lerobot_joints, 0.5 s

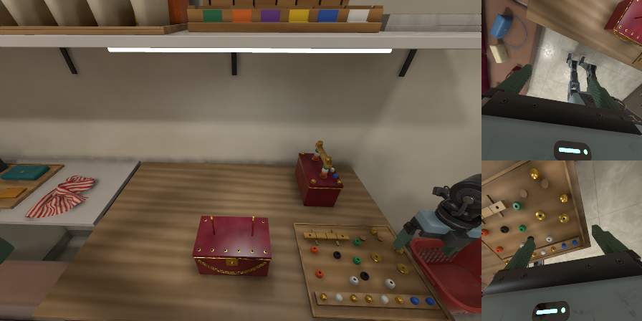R joints 10 85 -5 105 -99 81 -148, 359 -529 913, -1 0 -100, -27 -96 1, 110. L joints 132 69 -75 130 -56 112 -111, 289 301 1206, 0 0 -100, 0 -100 0, 110. Torso joints 475. Base. Head -7 37. Camera 152 -11 1409, 79 -10 -60, -12 -99 0
{"right_j1.pos": 10.1, "right_j2.pos": 84.6, "right_j3.pos": -4.7, "right_j4.pos": 105.5, "right_j5.pos": -98.5, "right_j6.pos": 80.6, "right_j7.pos": -148.5, "right_grip.pos": 100, "left_j1.pos": 132.5, "left_j2.pos": 69.2, "left_j3.pos": -75.3, "left_j4.pos": 130.2, "left_j5.pos": -56.4, "left_j6.pos": 111.7, "left_j7.pos": -111.2, "left_grip.pos": 100, "t1.pos": 474.9, "forward.pos": 0.0, "left.pos": 0.0, "turn_left.pos": 0.0, "pan.pos": -6.9, "tilt.pos": 37.2}

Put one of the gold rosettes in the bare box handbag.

{"right_j1.pos": 11.6, "right_j2.pos": 81.0, "right_j3.pos": -7.6, "right_j4.pos": 103.7, "right_j5.pos": -102.2, "right_j6.pos": 79.9, "right_j7.pos": -148.9, "right_grip.pos": 64, "left_j1.pos": 132.5, "left_j2.pos": 69.2, "left_j3.pos": -75.4, "left_j4.pos": 130.2, "left_j5.pos": -56.4, "left_j6.pos": 111.7, "left_j7.pos": -111.2, "left_grip.pos": 100, "t1.pos": 474.8, "forward.pos": 0.0, "left.pos": 0.0, "turn_left.pos": 0.0, "pan.pos": -7.0, "tilt.pos": 37.2}
